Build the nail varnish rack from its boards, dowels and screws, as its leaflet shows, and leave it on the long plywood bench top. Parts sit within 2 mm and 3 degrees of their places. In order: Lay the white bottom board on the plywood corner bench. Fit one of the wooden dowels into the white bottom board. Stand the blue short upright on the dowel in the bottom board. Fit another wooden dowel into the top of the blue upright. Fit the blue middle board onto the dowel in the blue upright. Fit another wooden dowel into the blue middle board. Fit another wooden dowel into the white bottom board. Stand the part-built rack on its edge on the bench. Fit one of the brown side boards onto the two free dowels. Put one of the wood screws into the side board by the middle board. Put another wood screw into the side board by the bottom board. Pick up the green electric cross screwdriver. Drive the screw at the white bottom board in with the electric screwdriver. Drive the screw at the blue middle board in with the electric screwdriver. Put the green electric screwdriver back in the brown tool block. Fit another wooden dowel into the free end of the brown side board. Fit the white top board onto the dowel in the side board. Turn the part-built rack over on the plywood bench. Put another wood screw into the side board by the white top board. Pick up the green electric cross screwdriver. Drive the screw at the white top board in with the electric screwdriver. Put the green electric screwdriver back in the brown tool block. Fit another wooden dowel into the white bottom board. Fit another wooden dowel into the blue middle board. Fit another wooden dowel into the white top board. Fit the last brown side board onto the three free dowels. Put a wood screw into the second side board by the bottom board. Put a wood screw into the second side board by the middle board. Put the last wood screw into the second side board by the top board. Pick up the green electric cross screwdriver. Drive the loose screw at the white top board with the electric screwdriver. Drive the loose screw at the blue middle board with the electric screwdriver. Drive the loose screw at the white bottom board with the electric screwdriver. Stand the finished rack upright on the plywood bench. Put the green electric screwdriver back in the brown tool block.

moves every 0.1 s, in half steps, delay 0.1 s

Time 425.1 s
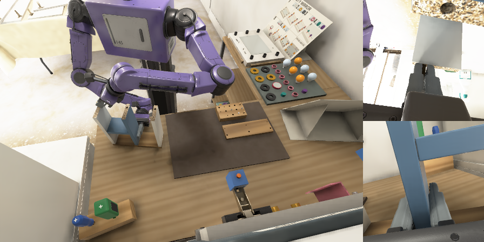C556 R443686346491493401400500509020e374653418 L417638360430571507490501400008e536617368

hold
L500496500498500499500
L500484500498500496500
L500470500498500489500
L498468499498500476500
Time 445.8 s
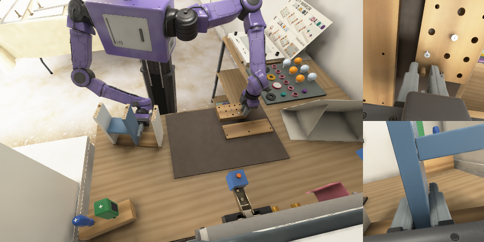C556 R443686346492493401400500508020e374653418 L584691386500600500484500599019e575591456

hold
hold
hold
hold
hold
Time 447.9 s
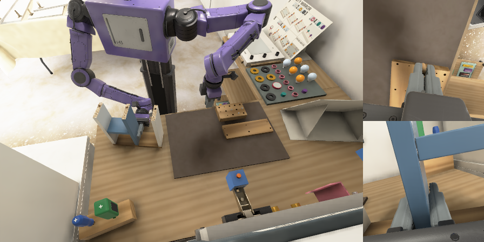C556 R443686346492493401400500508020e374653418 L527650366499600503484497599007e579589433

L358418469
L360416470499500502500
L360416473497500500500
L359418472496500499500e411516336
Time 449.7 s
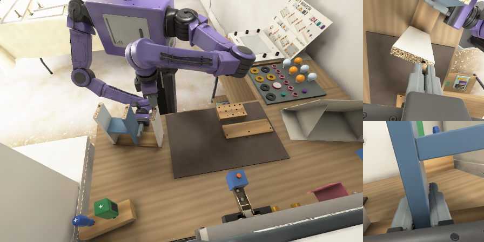C556 R443686346492493401400500508020e374653418 L473633355500600500484500599007e552601375

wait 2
L501508498
L503516500500502497500
L503522500
L500522500
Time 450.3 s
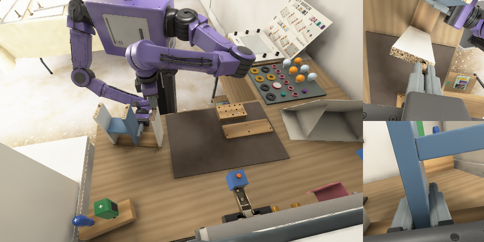C556 R443686346492493401400500508020e374653418 L473635355500600500484500599007e552601375

L498514499500500500500
hold
hold
L498506499
L498508499
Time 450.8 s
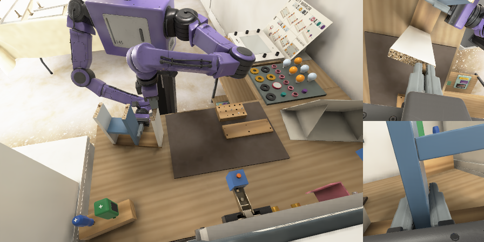C556 R443686346492493401400500508020e374653418 L473637355501600500485500599007e552602375

L500508500
hold
hold
L498502499500500500512
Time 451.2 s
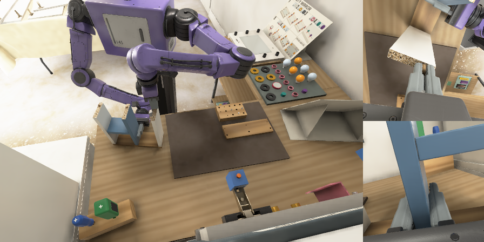C556 R443686346492493401400500508020e374653418 L473637355501600500485500599007e552603375

hold
hold
hold
L500496500
L500486500
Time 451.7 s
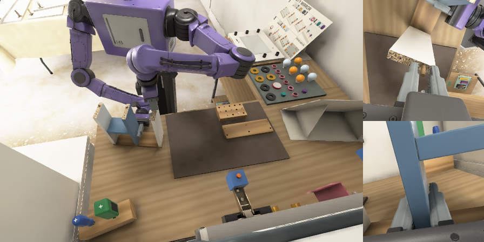C556 R443686346492493401400500508020e374653418 L473638355501600500485500599019e552603375

L501476498
L504478485
L505490474
L504508475
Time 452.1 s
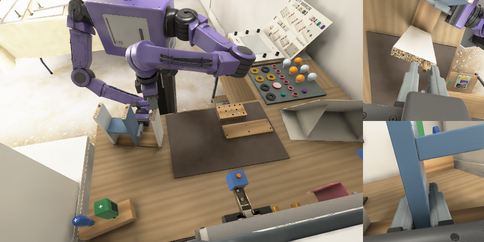C556 R443686346492493401400500508020e374653418 L474634354501600500485500599019e552601375

L501522486
L501530496
L498534499
L500538497
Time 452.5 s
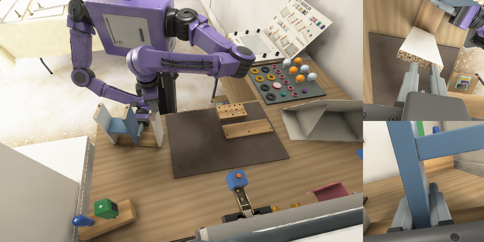C556 R443686346492493401400500508020e374653418 L474637352500600500485500599019e552602375

L500540497
L500534497
hold
hold
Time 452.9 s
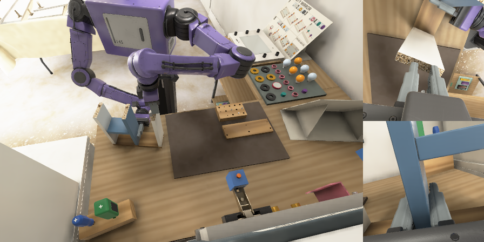C556 R443686346492493401400500508020e374653418 L474639352500600500485500599018e552603375

hold
L500514497
L500498497
L501476498
L506452499
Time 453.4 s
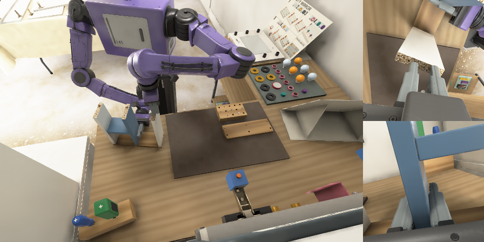C556 R443686346492493401400500508020e374653418 L474639351501600501485499599019e552603375

L520432503500500497500
L542428504500500493540
L574452505501500486540
L601484508503500480540
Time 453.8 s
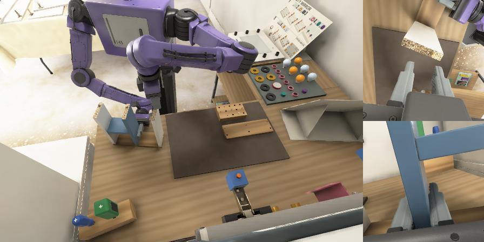C556 R443686346492493401400500508020e374653418 L478628352503600500485500599045e553598375

L627520510504500475536
L642542514506500472500
L648560513506500469500
L648568516506498469500
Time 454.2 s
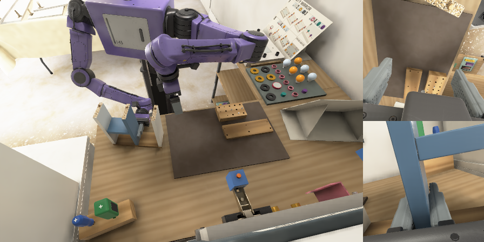C556 R443686346492493401400500508020e374653418 L499631354516599502485500599094e563594386

L645574513506498469500
L642578514506500469500
L640584513504500471500
L638588513504500471500
